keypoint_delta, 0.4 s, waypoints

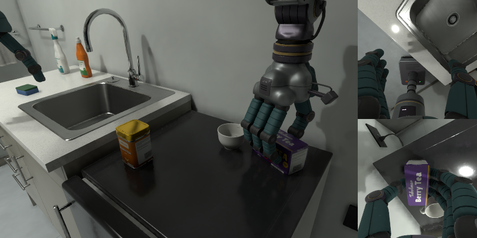R 256 375 553, 1 100 -1, -91 0 -41, 64, tips 0 -47 232, 37 45 234, 0 45 235, -37 46 235. L -622 200 791, 0 100 0, 100 0 6, 202, tips 0 120 232, 37 -117 234, 0 -117 234, -37 -117 234. Camera 430, -3 45 89, 100 6 0

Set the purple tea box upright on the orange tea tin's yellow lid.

R501475501484500493515500507t500507498i500495499m500496499r500495499 L500500500501500500501500500
